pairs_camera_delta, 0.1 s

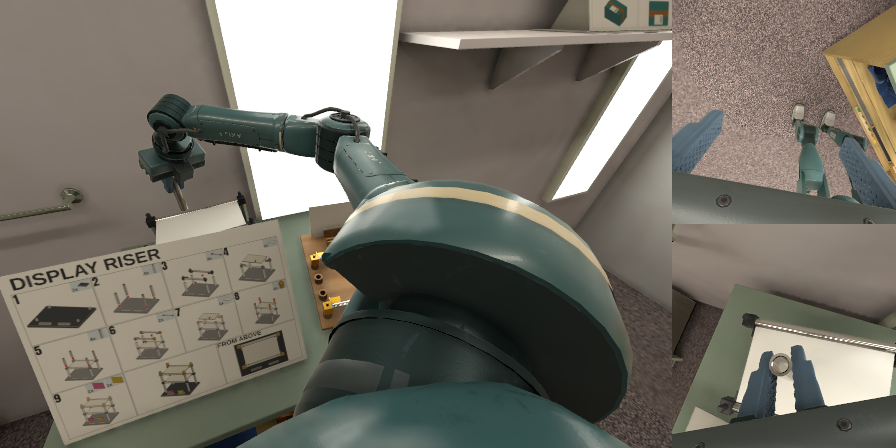R -381 -91 624, -46 46 76, 62 -45 64, 15. L -495 351 -5, 0 78 62, 44 -56 71, 110. Base. Head -64 38. Camera 573, 0 -78 -62

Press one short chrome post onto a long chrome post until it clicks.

R: position x=-45 y=+10 z=-11 rotation rx=+4.5 ry=+0.5 rz=+3.7 grip=-15 | L: position x=+0 y=+0 z=+0 | base forward=+0 left=+0 turn_left=+0.0
